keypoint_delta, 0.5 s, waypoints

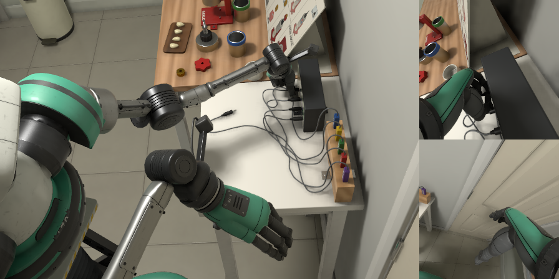R -18 769 369, 0 100 0, 96 0 -27, 96, tips 15 -12 123, 21 106 124, 4 106 125, -13 107 122, -28 104 102. L 125 1135 999, 26 94 -23, 9 -26 -96, 0, tips 13 -36 105, 19 -55 108, 6 -45 62, -10 -43 56, -22 -41 51. Base. Camera 2025, -9 80 59, 99 12 0

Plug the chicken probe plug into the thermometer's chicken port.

R497499499500499499500500499 L519502498500500501501500501t506482489i504519487m500500500r500500500l500500500 B500500500
